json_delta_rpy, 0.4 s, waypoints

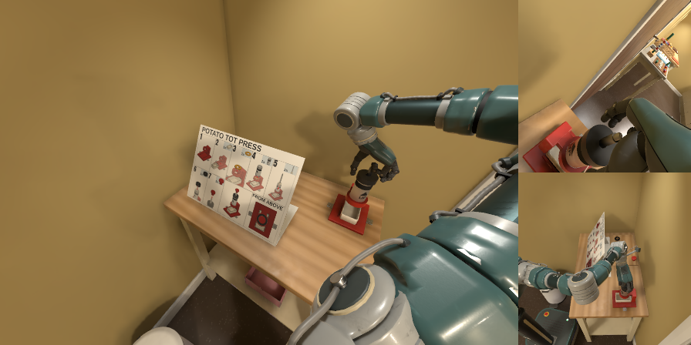R 198 -608 196, 0 -1 -100, -86 -51 1, 70, tips 15 5 124, 24 90 126, 6 89 125, -10 40 64, -21 39 58. Base. Camera 113 -64 563, 57 -52 -64, -68 -73 0

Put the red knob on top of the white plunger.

{"arm": {"position": {"x": 4.6, "y": -0.3, "z": 60.0}, "rotation": {"roll": -4.5, "pitch": 1.6, "yaw": 12.0}, "grip": 0.66, "thumb": {"thumb_x": 0.1, "thumb_y": 3.5, "thumb_z": 0.0}, "index": {"index_x": 0.0, "index_y": -4.5, "index_z": 0.0}, "middle": {"middle_x": 0.0, "middle_y": -4.0, "middle_z": -0.3}, "ring": {"ring_x": 0.0, "ring_y": 0.1, "ring_z": 1.7}, "little": {"little_x": 0.0, "little_y": 0.1, "little_z": 1.7}}, "base": {"forward": -0.1, "left": 0.1, "turn_left": 0.0}}
